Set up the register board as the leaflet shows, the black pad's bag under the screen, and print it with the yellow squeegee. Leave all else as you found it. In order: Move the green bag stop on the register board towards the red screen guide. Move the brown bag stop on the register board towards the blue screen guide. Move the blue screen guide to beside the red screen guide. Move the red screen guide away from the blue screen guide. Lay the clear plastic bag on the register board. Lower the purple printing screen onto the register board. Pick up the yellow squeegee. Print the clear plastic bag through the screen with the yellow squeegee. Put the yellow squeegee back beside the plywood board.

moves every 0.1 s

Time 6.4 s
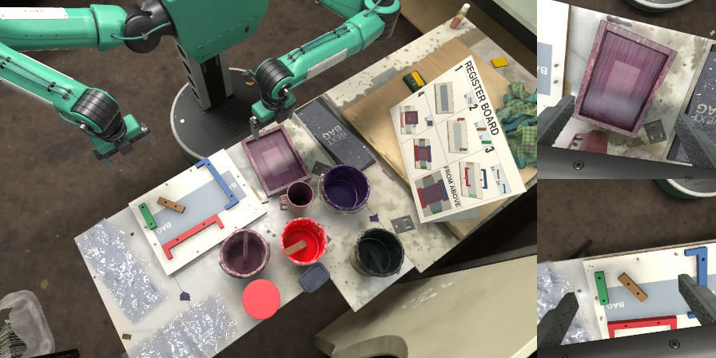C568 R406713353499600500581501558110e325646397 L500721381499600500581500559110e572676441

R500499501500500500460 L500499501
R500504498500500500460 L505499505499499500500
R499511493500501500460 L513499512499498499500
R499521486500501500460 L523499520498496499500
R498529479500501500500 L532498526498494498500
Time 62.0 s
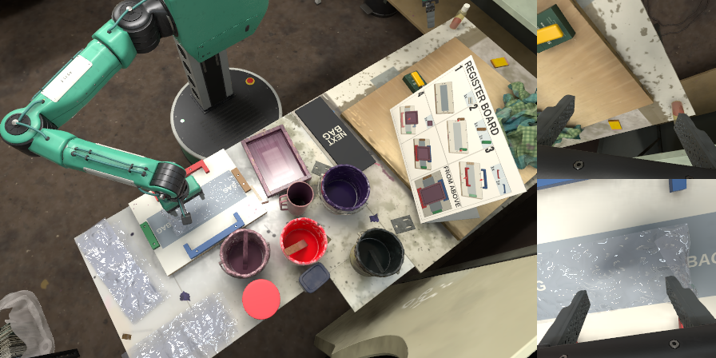C568 R440753332500600500417500444084e349691359 L636718490542591495512500599110e583688580

R523519518e517503489
R510520509e511506494
R501518503
R499515500
R500510499
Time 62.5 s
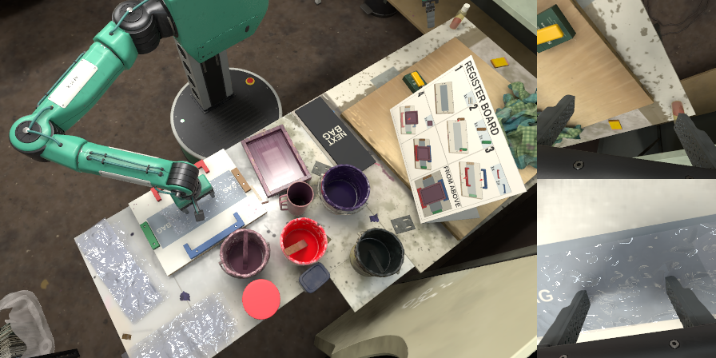C568 R444762335500600500417500444084e353693356 L636718490542591495512500599110e583688579

R504504497500501500500
R505503496
hold
hold
hold
R499494500
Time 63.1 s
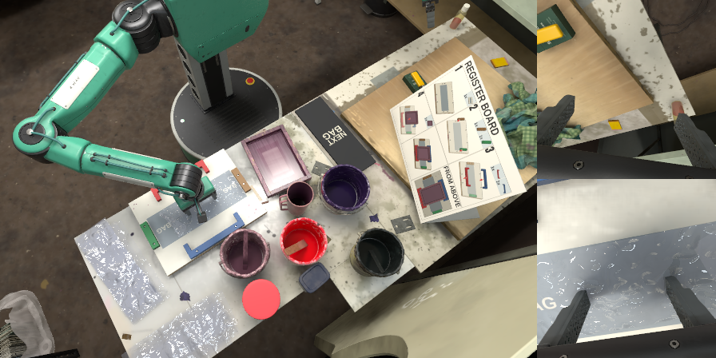C568 R445763334499600499417499445084e356693355 L636718490542591495512500599110e583688579

R498485499501500499490
R492475495500500499460
R484472491500500499460
R472481483
R463493477
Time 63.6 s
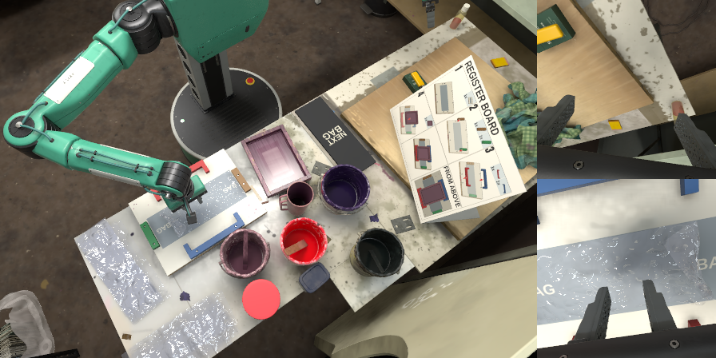C568 R439753330500600500417500445036e350691358 L636718490542591495512500599110e583688580

R462500475
R467500478
R475500484
R483500489
R491499495
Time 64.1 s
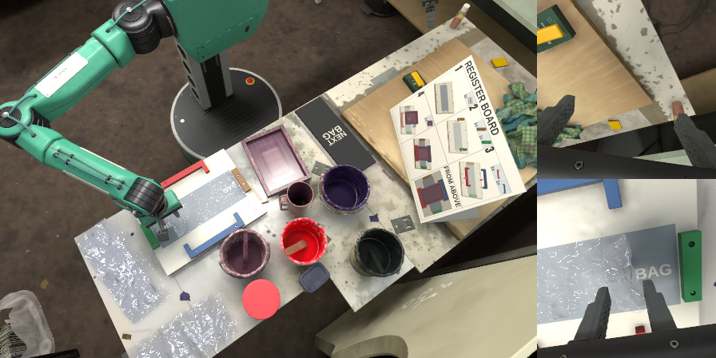C568 R424753319500600500417500445036e342690364 L636718490542591495512500599110e583688579

hold
hold
hold
R499508500500500500494
R499516500
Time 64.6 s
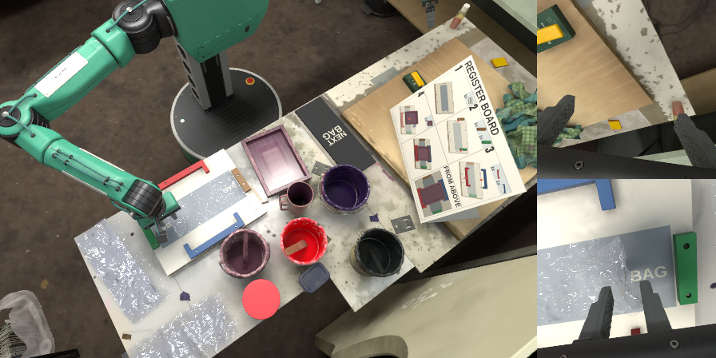C568 R423755319500600500417500445030e342690364 L636718490542591495512500599110e583688579

R499519500
R499516500e502499498
R500510501
hold
hold
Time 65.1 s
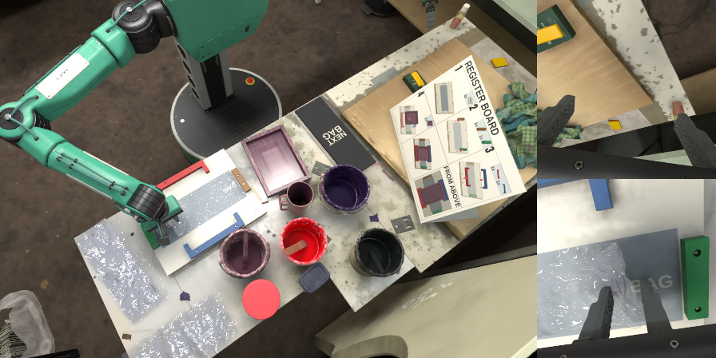C568 R423761319500600500417500445030e342691364 L636718490542591495512500599110e583688580

R499499500499500500470
hold
R499499501500500500500
hold
R500498500
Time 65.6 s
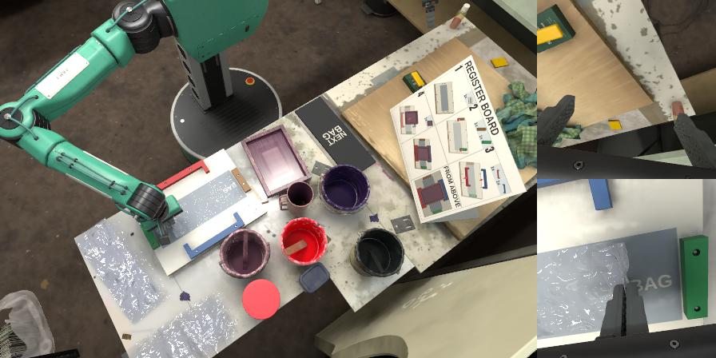C568 R423761319500600500417500445002e342691364 L636718490542591495512500599110e583688580

R499493500
R499486500
R498482500
R497480499
R496482498
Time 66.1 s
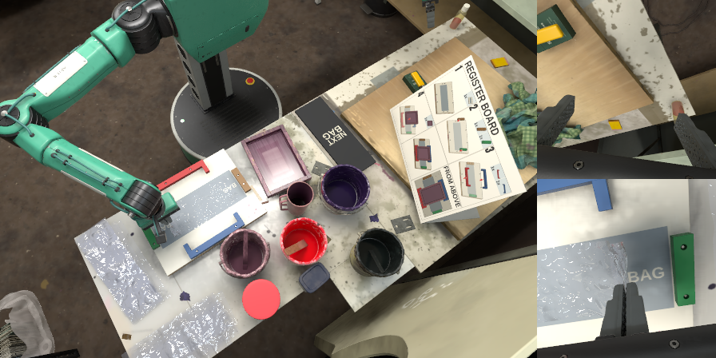C568 R422753318500600500417500445002e341690365 L636718490542591495512500599110e583688580

R496486499
R498492500
R499496500
hold
hold
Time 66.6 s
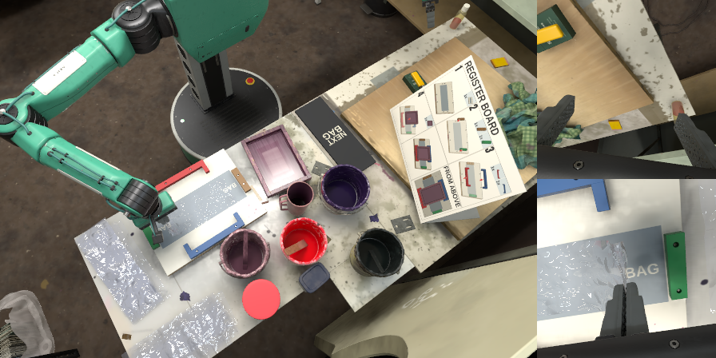C568 R421750318500600500417500445002e341689365 L636718490542591495512500599110e583688580

hold
hold
R498501500497500504500
R496502499495500508500
R495503498493500511500
R494504497491500513500
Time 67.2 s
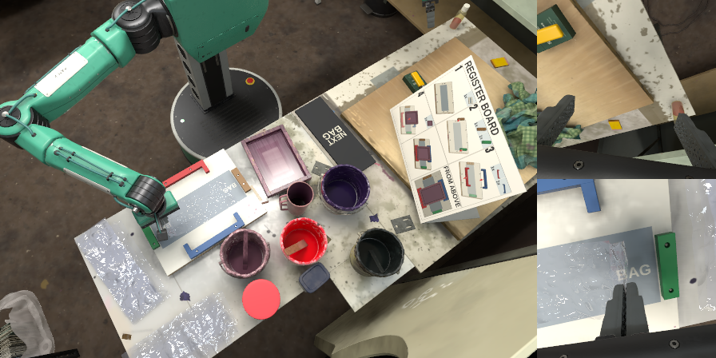C568 R420752317488599492417486445002e343689364 L636718490542591495512500599110e583688580

R494504497490500514500
R493504497491500514500
R494504498492500513500
R496505499493500511500
R498506500495500507500
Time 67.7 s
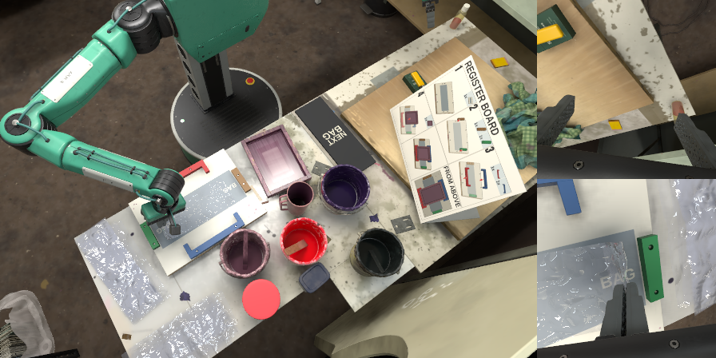C568 R418754316467592478424460449002e348691360 L636718490542591495512500599110e583688579

R500507501498500504500
R502508502500500501500
R503508503501500498500
R503507503503500494500
R503505503505500491500
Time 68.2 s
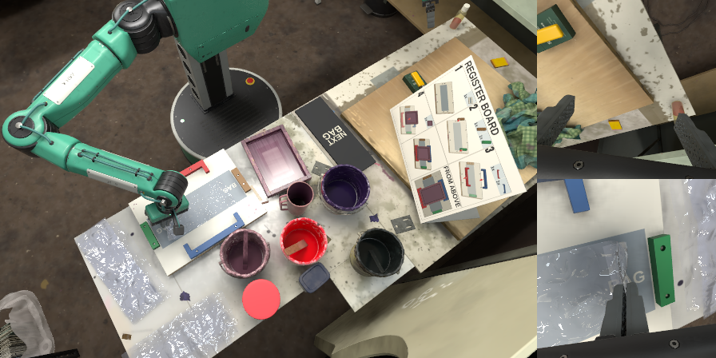C568 R419758317470593480422463449002e349692359 L636718490542591495512500599110e583688580

R503504503507500489500
R503504502507500488500
R503504502507500489500
R502502502506500491500
R501501502
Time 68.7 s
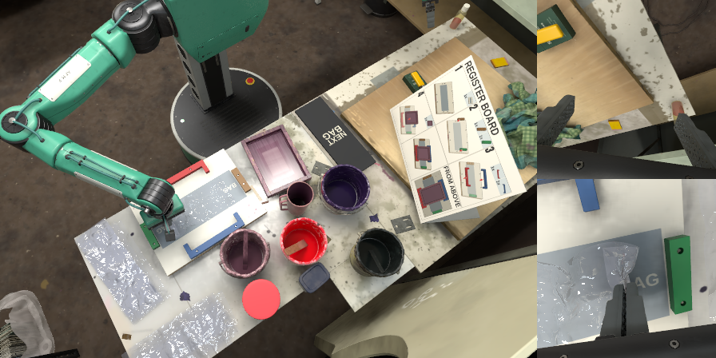C568 R421760317486599491418484446002e345692362 L636718490542591495512500599110e583688580

hold
hold
hold
hold
hold
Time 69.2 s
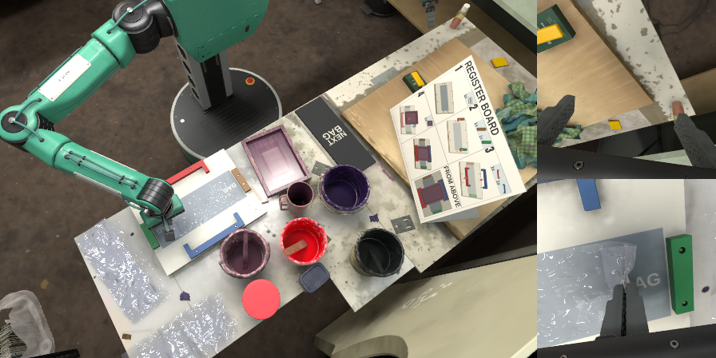C568 R421761318487599491418484445002e344692362 L636718490542591495512500599110e583688580

hold
hold
hold
hold
hold
R498490499502500496500
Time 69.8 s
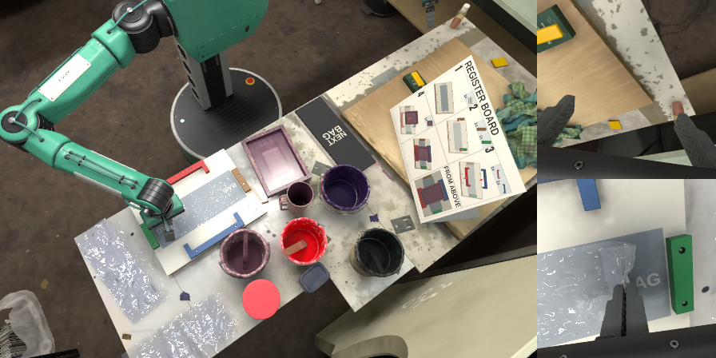C568 R421760318487599492418485445002e344692362 L636718490542591495512500599110e583688580

R497480498504500493500
R493472496505500491500
R489472493505500492500
R480478487504500494500
R474486483
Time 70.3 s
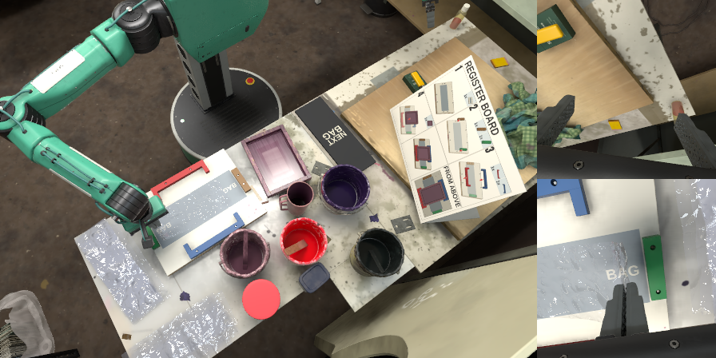C568 R414748313500600500417499445002e339689367 L636718490542591495512500599110e583688580

R469492480501500499500
R469495480
R472504482
R477513485
R485518491
